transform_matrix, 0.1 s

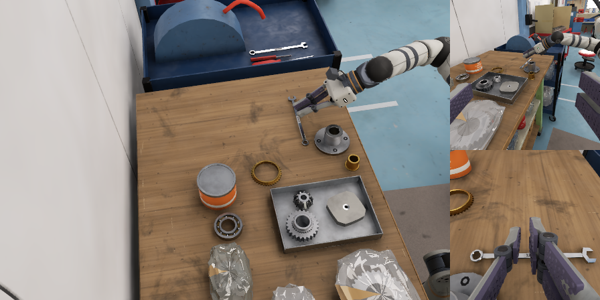R 531 -415 913, 85 -3 -53, -3 -100 0, 11. L 292 158 1081, 38 -91 -12, -92 -38 -4, 120. Camera 814 398 1840, -4 -61 -79, -99 14 -6
right matrix: 0.530 -0.029 0.847 0.531 -0.012 -1.000 -0.027 -0.415 0.848 0.004 -0.530 0.913; gripper: 0.011
left matrix: 0.011 -0.923 0.385 0.292 -0.130 -0.383 -0.915 0.158 0.991 -0.041 -0.124 1.081; gripper: 0.120

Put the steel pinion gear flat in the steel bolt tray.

right matrix: 0.531 -0.028 0.847 0.530 -0.011 -1.000 -0.025 -0.416 0.847 0.004 -0.531 0.905
